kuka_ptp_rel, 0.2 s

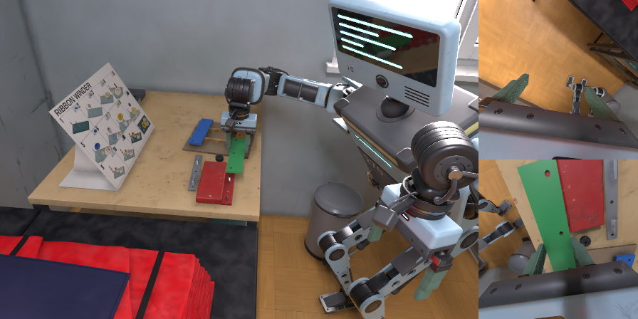R joints 127 49 -76 106 95 -104 -11, 514 -252 88, 0 0 -100, 93 -38 0, 49. L joints 20 123 38 99 125 -100 28, 444 402 256, 0 0 -100, 0 -100 0, 110. Torso joints 254. Base. Camera 819 681 698, -26 -79 -56, -96 29 4

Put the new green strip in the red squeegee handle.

R: PTP_REL {A1 -0.15, A2 -5.91, A3 -1.63, A4 0.09, A5 -0.53, A6 2.02, A7 4.57}
R: GRIP(39.2)
L: PTP_REL {A1 -0.10, A2 0.03, A3 -0.01, A4 0.04, A5 -0.02, A6 0.09, A7 0.03}
